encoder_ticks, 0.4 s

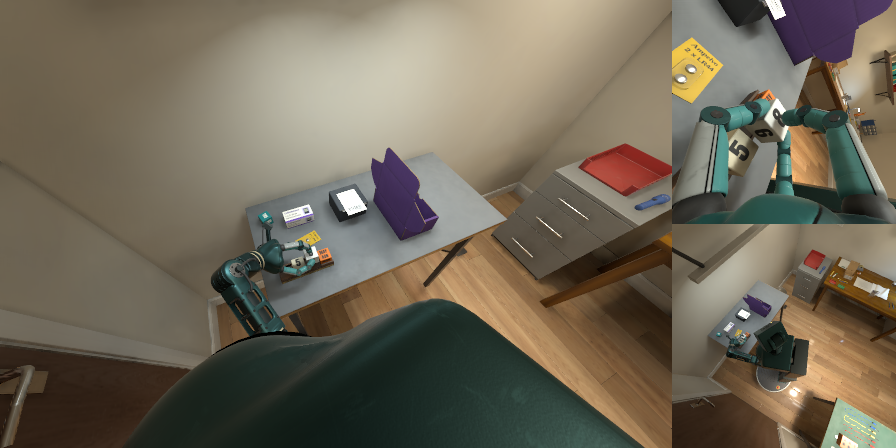R joints 3 7 109 -49 -88 138, 387 -227 900, -36 -86 -37, -87 17 46, 26, tips 0 -28 152, 6 3 144, -26 15 152. Torso joints 632. Base. Head -44 54. Camera 83 -51 1518, 42 -41 -81, -69 -72 0
2081,2132,3286,1492,1049,3614,26,0,-28,152,6,3,144,-26,15,152,632,0,0,2048,1549,2662

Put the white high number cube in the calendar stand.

2082,2117,3261,1493,1080,3639,11,0,-11,146,5,3,143,-3,3,141,632,0,0,2048,1550,2662
